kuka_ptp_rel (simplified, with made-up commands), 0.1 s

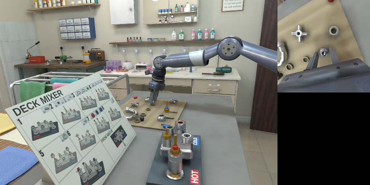R joints 12 78 20 0 68 0, 780 -153 39, 24 -5 -97, -20 -98 0, 39. Torso joints 529. Base. Camera 473 920 416, 33 -90 -28, -94 -33 -4

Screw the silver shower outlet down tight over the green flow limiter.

PTP_REL {A1 0.00, A2 0.07, A3 0.06, A4 0.00, A5 -0.13, A6 0.00}
